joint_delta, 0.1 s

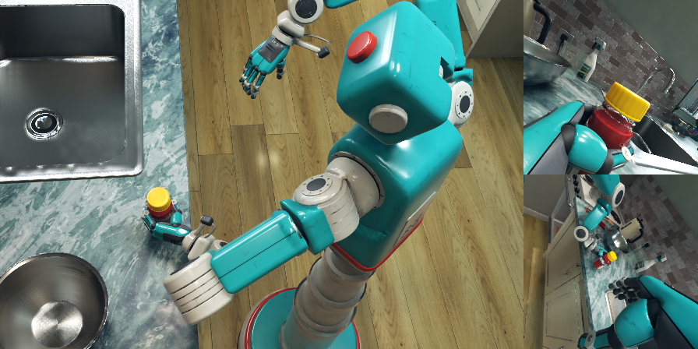R joints 144 23 -134 109 -16 36 128, 293 9 231, 0 0 -100, 5 100 0, 58, tips 10 -3 82, 14 65 82, 3 65 82, -8 65 80, -19 66 69. L joints 55 75 -120 115 118 83 48, 306 264 80, 89 -45 -2, -45 -89 -3, 25, tips 11 -11 81, 13 -47 82, 3 -45 82, -8 -47 80, -19 -52 72. Torso joints 449. Camera -129 552 1046, 31 -42 -85, -71 -70 9

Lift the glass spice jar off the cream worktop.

R501500498500500498502501t500499500m500500500r500500500l500500500 L541569513590452402463485t502470489i500518494m500511495r500506498l501504500
